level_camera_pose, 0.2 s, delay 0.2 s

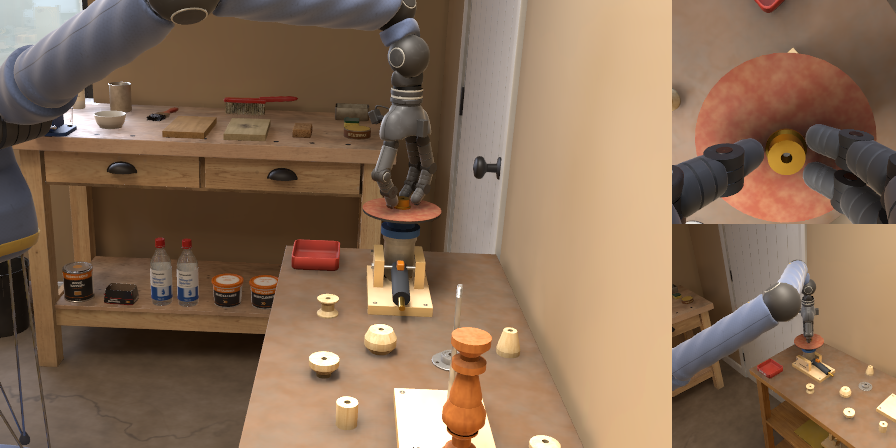R 142 448 1507, 1 100 0, 72 -1 69, 30, tips 0 -27 176, 15 25 178, -15 26 178. Base. Camera 1504, 1 32 95, 100 -4 0
R536612627501600500572499569030t500500500i500500500m500500500 B500500500

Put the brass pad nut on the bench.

R535612627501600500600499506030
